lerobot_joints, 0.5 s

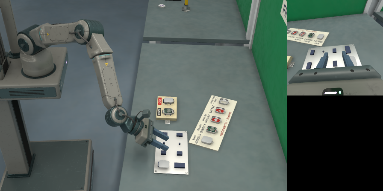R joints 35 63 -27 79 -68 -51 -122, 626 -493 69, 83 -10 -55, -12 -99 -1, 46. Torso joints 524. Camera 493 -1566 1101, 4 80 -60, 100 -5 0
{"j1.pos": 34.9, "j2.pos": 63.3, "j3.pos": -26.8, "j4.pos": 79.0, "j5.pos": -67.6, "j6.pos": -51.3, "j7.pos": -122.4, "grip.pos": 42, "t1.pos": 523.8}

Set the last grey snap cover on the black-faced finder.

{"j1.pos": 41.0, "j2.pos": 71.8, "j3.pos": -27.7, "j4.pos": 64.4, "j5.pos": -71.7, "j6.pos": -52.9, "j7.pos": -115.6, "grip.pos": 42, "t1.pos": 523.9}
